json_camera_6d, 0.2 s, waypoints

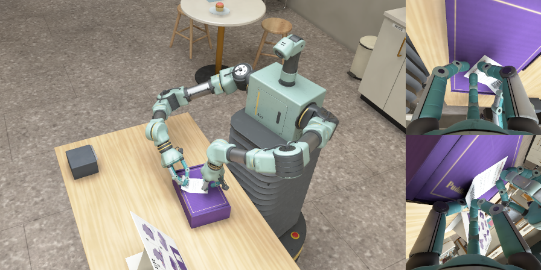R -78 195 1623, 47 88 5, 47 -21 -85, 1, tips 0 -14 146, 4 0 146, -6 5 146. L 23 204 1623, -15 61 78, -48 64 -59, 18, tips 0 17 146, 15 -9 146, -14 -8 147. Base. Camera 2127, 4 -74 -67
{"right": {"position": [-0.078, 0.195, 1.623], "rotation": [0.744, -0.424, 0.517, 0.475, -0.209, -0.855], "gripper": 0.001, "thumb": [0.000, -0.014, 0.146], "index": [0.004, 0.000, 0.146], "middle": [-0.006, 0.005, 0.146]}, "left": {"position": [0.023, 0.204, 1.623], "rotation": [0.864, 0.464, -0.196, -0.481, 0.644, -0.595], "gripper": 0.018, "thumb": [0.000, 0.017, 0.146], "index": [0.015, -0.009, 0.146], "middle": [-0.014, -0.008, 0.147]}, "base": [0.000, 0.000, 0.000]}

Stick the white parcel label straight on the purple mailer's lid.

{"right": {"position": [-0.078, 0.194, 1.623], "rotation": [0.744, -0.424, 0.516, 0.475, -0.208, -0.855], "gripper": 0.000, "thumb": [0.000, -0.008, 0.144], "index": [-0.005, -0.003, 0.141], "middle": [0.002, -0.001, 0.141]}, "left": {"position": [0.023, 0.202, 1.622], "rotation": [0.864, 0.463, -0.196, -0.480, 0.645, -0.595], "gripper": 0.018, "thumb": [0.000, 0.019, 0.147], "index": [0.015, -0.009, 0.147], "middle": [-0.015, -0.008, 0.147]}, "base": [0.000, 0.000, 0.000]}
